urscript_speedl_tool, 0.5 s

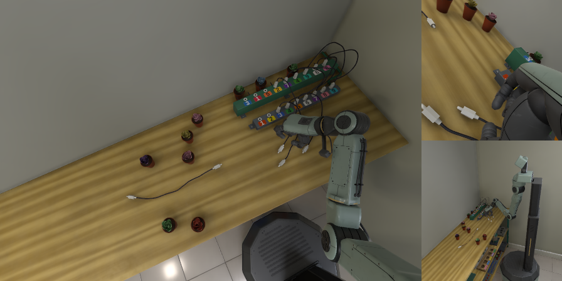R 228 803 311, -5 100 -7, -80 0 60, 14, tips 22 33 129, 23 80 130, 8 53 89, -13 48 80. Base. Camera 840, -10 92 37, 99 11 0

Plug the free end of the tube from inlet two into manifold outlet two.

speedl(in_tool([-0.003, -0.001, 0.003, 0.00, -0.01, 0.00]), a=5)
rq_move(224)
set_thumb([0.000, 0.000, 0.000])
set_index([0.000, 0.000, 0.000])
set_middle([0.000, 0.000, 0.000])
set_ring([0.000, 0.000, 0.000])
set_base([0.000, 0.000, 0.000])
